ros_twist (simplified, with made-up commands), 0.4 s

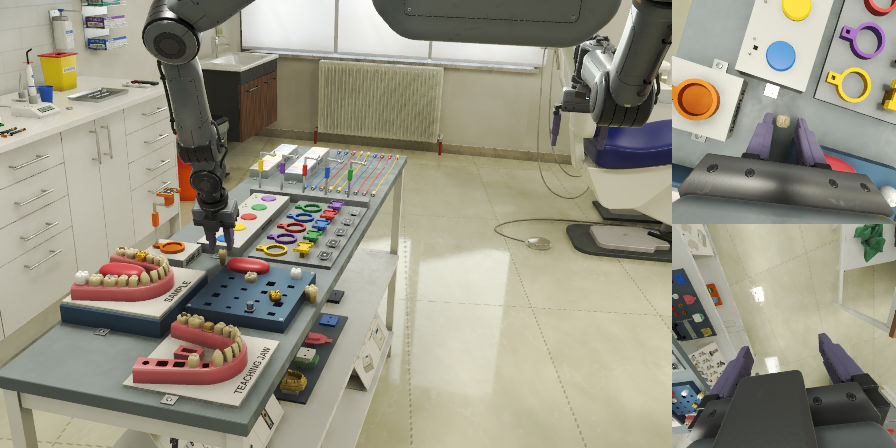R 605 -213 305, 0 0 -100, 0 -100 0, 94. L 328 573 59, 37 4 -93, 12 -99 0, 31. Base. Camera -1032 -28 690, 91 22 -37, 24 -97 3

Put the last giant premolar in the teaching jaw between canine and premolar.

right_twist: {linear: {x: 0.000, y: 0.000, z: 0.000}, angular: {x: 0.00, y: 0.00, z: 0.00}}
right_gripper: {position: 0.094}
left_twist: {linear: {x: 0.013, y: 0.002, z: -0.043}, angular: {x: 0.00, y: 0.00, z: -0.03}}
left_gripper: {position: 0.031}
cmd_vel: {linear: {x: 0.000, y: 0.000}, angular: {z: 0.000}}
